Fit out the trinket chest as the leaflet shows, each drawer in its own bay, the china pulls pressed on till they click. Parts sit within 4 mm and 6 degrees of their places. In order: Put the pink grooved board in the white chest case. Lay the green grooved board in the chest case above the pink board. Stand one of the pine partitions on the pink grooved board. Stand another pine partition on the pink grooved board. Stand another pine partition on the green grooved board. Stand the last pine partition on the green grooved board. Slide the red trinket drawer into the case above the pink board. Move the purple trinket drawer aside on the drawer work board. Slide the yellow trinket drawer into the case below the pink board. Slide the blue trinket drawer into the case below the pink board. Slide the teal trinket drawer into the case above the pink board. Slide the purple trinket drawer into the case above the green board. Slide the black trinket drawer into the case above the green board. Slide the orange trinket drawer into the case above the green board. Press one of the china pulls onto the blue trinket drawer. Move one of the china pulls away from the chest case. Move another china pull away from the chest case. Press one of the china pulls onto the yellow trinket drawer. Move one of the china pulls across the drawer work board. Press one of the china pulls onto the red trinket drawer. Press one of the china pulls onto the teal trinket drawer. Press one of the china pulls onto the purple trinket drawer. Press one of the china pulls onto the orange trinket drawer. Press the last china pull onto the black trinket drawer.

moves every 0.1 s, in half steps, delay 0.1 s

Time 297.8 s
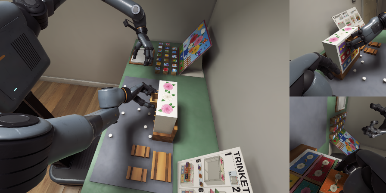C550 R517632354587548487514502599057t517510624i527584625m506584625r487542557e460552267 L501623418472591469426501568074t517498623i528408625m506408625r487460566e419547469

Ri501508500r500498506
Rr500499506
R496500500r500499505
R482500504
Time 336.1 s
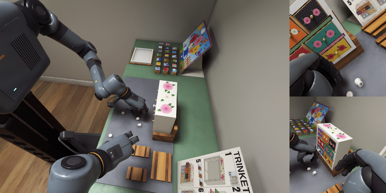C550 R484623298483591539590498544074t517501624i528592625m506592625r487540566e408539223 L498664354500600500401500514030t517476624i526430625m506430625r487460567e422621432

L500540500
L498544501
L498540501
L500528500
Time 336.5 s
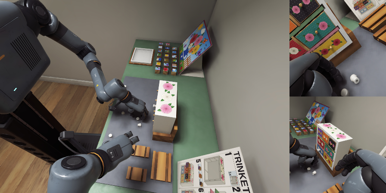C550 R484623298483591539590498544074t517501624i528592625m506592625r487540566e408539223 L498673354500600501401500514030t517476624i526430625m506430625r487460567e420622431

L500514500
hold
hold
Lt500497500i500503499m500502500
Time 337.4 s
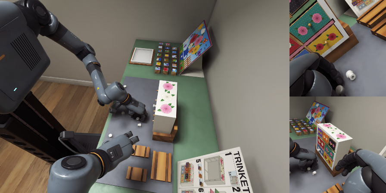C550 R484623298483591539590498544074t517501624i528592625m506592625r487540566e408539223 L498676354500600500401500514017t517470624i525437624m506436625r487460567e420622431

Lt500496500i500504500m500505500
Lt500501500i500499500m500505500
Lt500501500m500505500
Lt501489497i500505499m500504498r500500499
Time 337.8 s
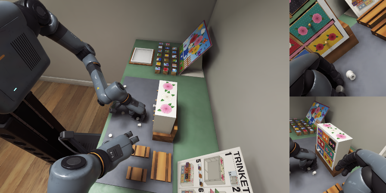C550 R484623298483591539590498544074t517501624i528592625m506592625r487540566e408539223 L498676354500600500401500514012t517469624i525439624m506442625r487460567e420622431

Lt503476492i499511497m500508495r500500497
Lt502479493i499509497m500506496
Li499509497m500508496r500500497
Lt502478491i499512495m500510495r500500497
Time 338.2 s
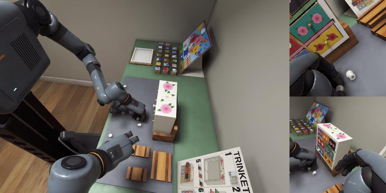C550 R484623298483591539590498544074t517501624i528592625m506592625r487540566e408539223 L498676354500600500401500514008t517465623i525439624m506442624r487460564e420622431

Lt503477491r500500497
L500496500r500500497
L500490500r500500497
L500482500i499513496
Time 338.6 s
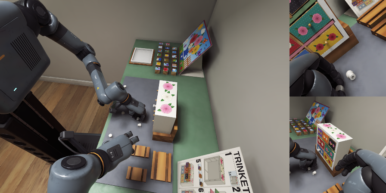C550 R484623298483591539590498544074t517501624i528592625m506592625r487540566e408539223 L498675354500600500401500514007t517464623i525440624m506442624r487460560e420622431

L500476500r500499498
L500474500
L500478500
L500486500i499513495r500499499e508494505
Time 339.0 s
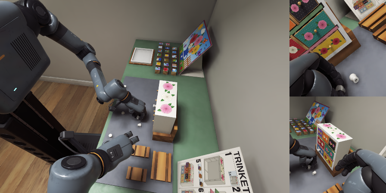C550 R484623298483591539590498544074t517501624i528592625m506592625r487540566e408539223 L498670354500600500401500514007t517464623i525440625m506442624r487459558e420622431

hold
hold
hold
L478492499507508493500
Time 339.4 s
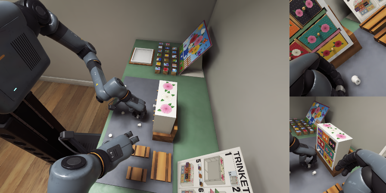C550 R484623298483591539590498544074t517501624i528592625m506592625r487540566e408539223 L498669354500600500401500514007t517464623i525440625m506442624r487458557e421621432

L460482499517518485500
L445474499522526479500
L442472498526532474500t503474489i499515494m500512494r500499499
L447476498528534473500t504471487i499516493m500514493
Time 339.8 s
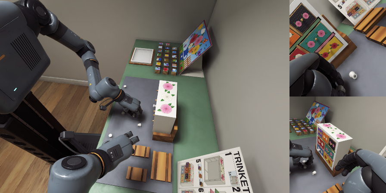C550 R484623298483591539590498544074t517501624i528592625m506592625r487540566e408539223 L489665354514598512405509530007t517464623i525440625m506442624r487458557e418620437

L455480495530536472500t504468484i499518492m500515492
L464482494530536472500
L471486495530536472500e513480520
L477488493530536472500t504472487i499517493m500513493
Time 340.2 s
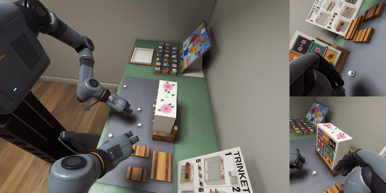C550 R484623298483591539590498544074t517501624i528592625m506592625r487540566e408539223 L481660354540588526420519557006t516464623i525440624m506443624r486457556e418616442

L482490494532536471500t505471486m500514493
L490494495532536471500t504477490i499514494m500511494
L497496495530536472500t503479491i499513495m500510495
L503498493530536472500
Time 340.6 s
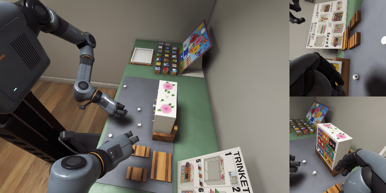C550 R484623298483591539590498544074t517501624i528592625m506592625r487540566e408539223 L478657353566569531444518581006t517464623i525440624m506443624r486457556e421612445

L509500492530536472500
L516504495530536472500e531472509
L522506494530536472500t503475489i499515494m500511494
L528508492530536472500t503476491i499514495m500510495
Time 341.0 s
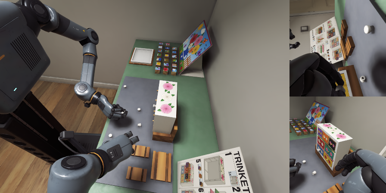C550 R484623298483591539590498544074t517501624i528592625m506592625r487540566e408539223 L481657351586546523471506595007t517464623i525440624m506443624r486457556e427607447

L534510491530536472500
L544512492530536472500t504473489i499516494m500512494
L551516492530536472500t504470486i499518493m500514493
L560518491528534473500t504469484i498519492m500514492e545470486
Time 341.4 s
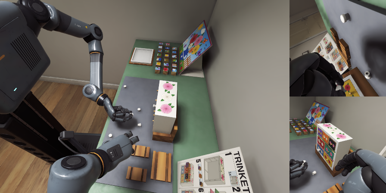C550 R484623298483591539590498544074t517501624i528592625m506592625r487540566e408539223 L490658348597522506497487599006t517464623i525440624m506443624r486457556e434601447

L568518489527532476500t504469485
L571516489522526482500
L563514492516518488500
L548508494507510493500
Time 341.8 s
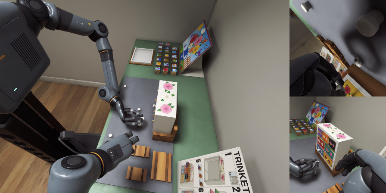C550 R484623298483591539590498544074t517501624i528592625m506592625r487540566e408539223 L505662345599506487514468594006t516464623i525440624m506443624r486457556e443597441

L532502494503506498500t504472487i499517493m500513493
L515500498t504475489i499516493m500511494
L504498500500500500500t503479492i499514495m500509496
hold
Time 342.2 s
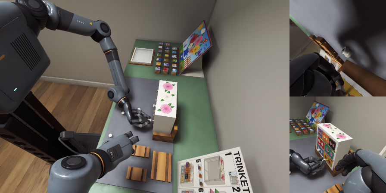C550 R484623298483591539590498544074t517501624i528592625m506592625r487540566e408539223 L511662344598504483517465592006t516464623i525440624m506443624r486457556e446596440

Lt503479491
hold
hold
L501500502498504501500
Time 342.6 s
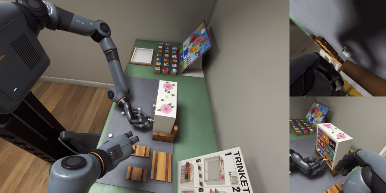C550 R484623298483591539590498544074t517501624i528592625m506592625r487540566e408539223 L511662344599504483517465592007t516464623i525440625m506443624r486457556e446596440

L504500502499508503500
L506500501
L507500500501502502500
L506500499
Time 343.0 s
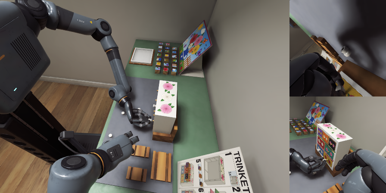C550 R484623298483591539590498544074t517501624i528592625m506592625r487540566e408539223 L512662345598505480521465592007t516464623i525440625m506443624r486457556e447594440

L506498499
L504500500
L504500500
hold
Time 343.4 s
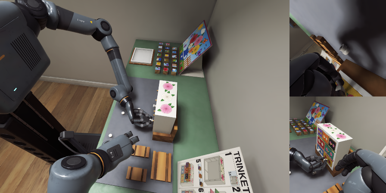C550 R484623298483591539590498544074t517501624i528592625m506592625r487540566e408539223 L513662344598505480521465591007t516464623i525440625m506443624r486457556e448594439

hold
L497500502
L492500502
L488500503
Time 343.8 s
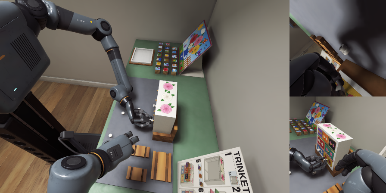C550 R484623298483591539590498544074t517501624i528592625m506592625r487540566e408539223 L513662345598505480521465591007t516464623i525440625m506443624r486457556e447594440

L487500501
hold
hold
L500498500
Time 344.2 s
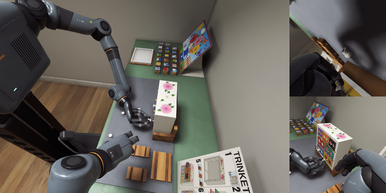C550 R484623298483591539590498544074t517501624i528592625m506592625r487540566e408539223 L511662345598505480521465591007t516464623i525440625m506443624r486457556e446594440

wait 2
L504500500
L508498498
L508498498
L507500500
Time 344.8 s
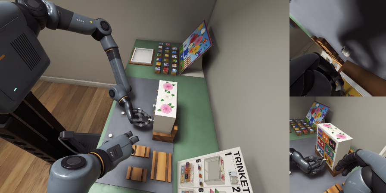C550 R484623298483591539590498544074t517501624i528592625m506592625r487540566e408539223 L512662344598505480521465591007t516464623i525440625m506443624r486457556e447594440

L507500500
L506498501t503479492i499515494
L502496499
L501498497
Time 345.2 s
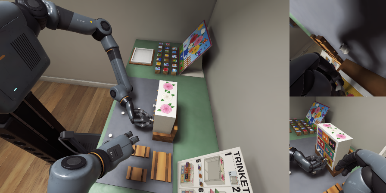C550 R484623298483591539590498544074t517501624i528592625m506592625r487540566e408539223 L513662345598505480521465591007t516464623i525440624m506443624r486457556e447593439

L501500497
L501502497
L499504498
L500504500
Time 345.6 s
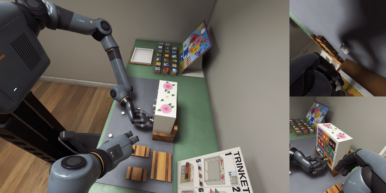C550 R484623298483591539590498544074t517501624i528592625m506592625r487540566e408539223 L513662344598505480521465591007t516465623i525440624m506443624r486457556e447594439

L499504503
L500502504
L501500506
hold
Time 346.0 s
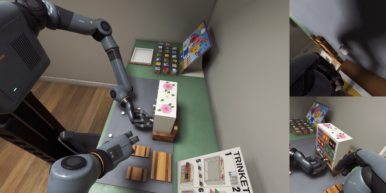C550 R484623298483591539590498544074t517501624i528592625m506592625r487540566e408539223 L513662345598505480521465591007t516465623i525440624m506443624r486457556e447594439

L500498504
L501496502
L500496500t504477491i499516493m500510495
L501496497t503478492i499515494
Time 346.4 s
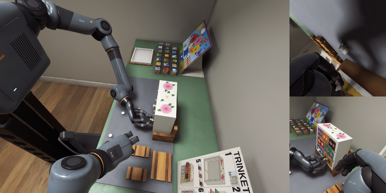C550 R484623298483591539590498544074t517501624i528592625m506592625r487540566e408539223 L513662345598505480521465591007t516465623i525440624m506443624r486457556e447593440

L502498496t503479492m500509496
L503502498
hold
hold
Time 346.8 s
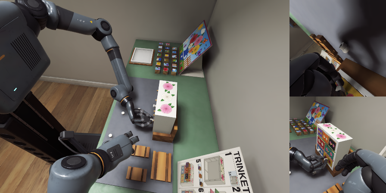C550 R484623298483591539590498544074t517501624i528592625m506592625r487540566e408539223 L514662344598505480521465591007t516465623i525441624m506443624r486457556e448594439

L500500500
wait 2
L504500500
L509500499
L512500497
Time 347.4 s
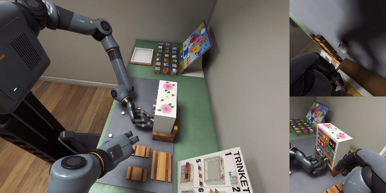C550 R484623298483591539590498544074t517501624i528592625m506592625r487540566e408539223 L515662344598505480521465591007t516465623i525440624m506443624r486457556e448594439

L515500498t503477491
L518500498t504473489i499517493m500511495
L516498499499500498500t505470487i499519492m500513494e511490491
L517498501t505469485i498519491m500513493e511490491
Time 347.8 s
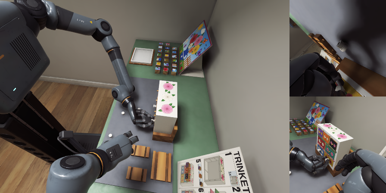C550 R484622298483591538590498544074t517501624i528592625m506592625r487540566e408539223 L516662344598505479521466591006t516465623i525440624m506443624r486457556e449593437

L519500500500500500500e506496494
Le505498497
L514500501
L508500502
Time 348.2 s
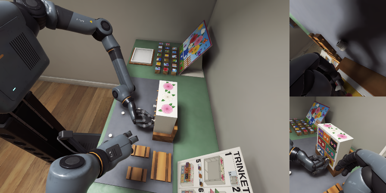C550 R484622298483591539590498544074t517501624i528592625m506592625r487540566e408539223 L516662344598505479522466591006t516464623i525440624m506443624r486457556e449593437

L501500502
L495500503
L488500503
L486500504t504476490i499517493m500510495
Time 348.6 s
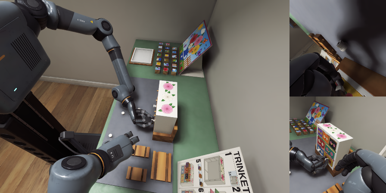C550 R485623298483591539590498544074t517501624i528592625m506592625r487540566e408539223 L515662344598505479521465591006t516464623i525440624m506443624r486457556e449593438

L489500502t503480492i499515494m500508496
hold
L498500501t503478491i499516493m500509495
Lt503479492i499515494m500509496
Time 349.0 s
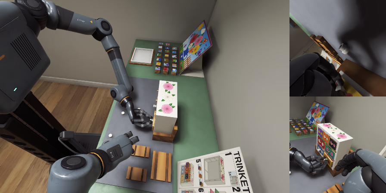C550 R484623298483591539590498544074t517501624i528592625m506592625r487540566e408539223 L514662344598505479521465591007t516464623i525440624m506443624r486457556e448593439

hold
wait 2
L500500500t504476490i499517493m500510495
L506500499t504473488i499518492m500512494
L511498498t503479492i499515494m500509496
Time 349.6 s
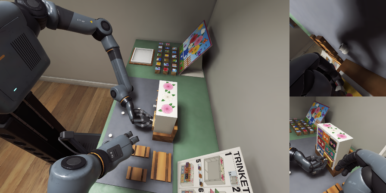C550 R484623298483591539590498544074t517501624i528592625m506592625r487540566e408539223 L514662344598505479521465591006t516465623i525440624m506443624r486457556e448593439

L511500498
L507500500m500508496
L503500501
hold
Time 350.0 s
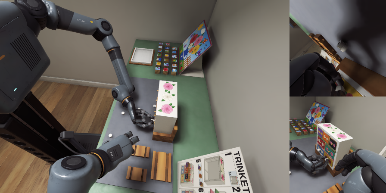C550 R484623298483591539590498544074t517501624i528592625m506592625r487540566e408539223 L515662344598505479521465591008t517465623i525440624m506443624r486457556e449593438

Lt503478491i499516493m500509495
hold
Lt503483494i499512495m500507497
Lt501494499i500504499m500502500
Lt500501500i500499500m500499500
Lt500501500i500499500m500499500
Lt500502500i500499500m500498500
Lt500502500i500498500m500498500
Lt500506500i501495500m500493500r500501502
Lt500506500i501493500m500491500r500501505
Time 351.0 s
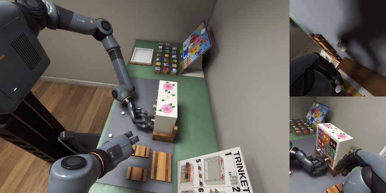C550 R484623298483591539590498544074t517501624i528592625m506592625r487540566e408539223 L515662344598505479521465591015t517469623i525436624m506438624r486457556e449593438

Li500495500r500501505
Li500499500m500498500r500501505
Li500502500r500501505
Lr500501505
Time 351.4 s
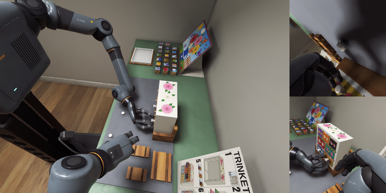C550 R484623298483591539590498544074t517501624i528592625m506592625r487540566e408539223 L516662344598505479521465591025t517473623i525432624m506432624r487459563e449593438

hold
hold
hold
L485496502500498500500t500504500i500496500m500497500
L468492506498496501500m500496500
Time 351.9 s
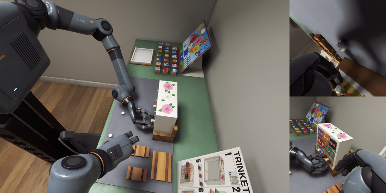C550 R484623298483591539590498544074t517501624i528592625m506592625r487540566e408539223 L515662344598505479521465591024t516473623i525433624m506433624r487460566e448593439

L463480513495490503500
L467464518493480507500
L477452524488472512500e471500532
L492448529488466515500e480494524
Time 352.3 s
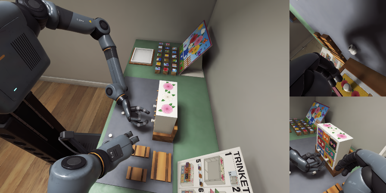C550 R484623298483591539590498544074t517501624i528592625m506592625r487540566e408539223 L508656347599509490513470595032t516477623i526429624m506429624r487460566e442594446

L506454532488464519500e485492518
L510466536488464522500e492492514
L509476537488464526500
L509484537489466528500
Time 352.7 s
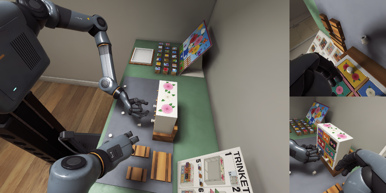C550 R484623298483591539590498544074t517501624i528592625m506592625r487540566e408539223 L509648356596524514491480597032t516477623i526429624m506429624r487460566e440592449

L505494535490470530500
L503504531491472531500
L501512525490476534500
L499518522490478537500
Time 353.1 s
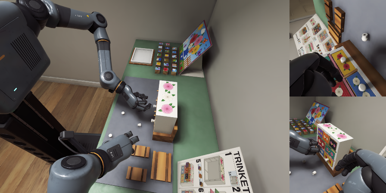C550 R484623298483591539590498544074t517501624i528592625m506592625r487540566e408539223 L509648363582547532473482595032t516477623i526429624m506429624r487460566e440589451

L495520515489482540500e512478500
L490526506487486541500e513478499
L486528497486490542500e514482496
L485530491484492543500e517480494
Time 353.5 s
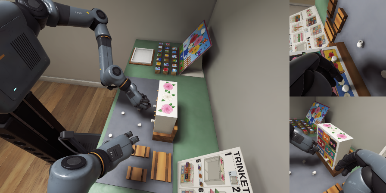C550 R484623298483591539590498544074t517501624i528592625m506592625r487540566e408539223 L507654366560572535467482593032t516477623i526429624m506429624r487460566e443585450

L484528482482496544500
L484528474481500542500
L485524465479504541500
L485520457477506542500
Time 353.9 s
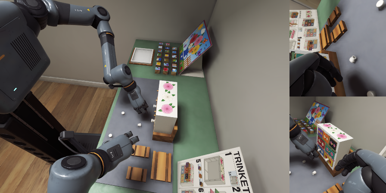C550 R484623298483591539590498544074t517501624i528592625m506592625r487540566e408539223 L503661361533591525471484594032t516477623i526429624m506429624r487460566e448581447

L491514451474510542500
L496510448474510537500
L504504453477508531500
L506502461481508526500
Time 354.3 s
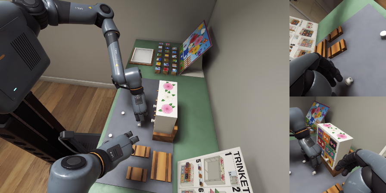C550 R484623298483591539590498544074t517501624i528592625m506592625r487540566e408539223 L501664350506600506481495598032t516477623i526429624m506429624r487460566e455576439

L504500476488504515500
hold
hold
hold
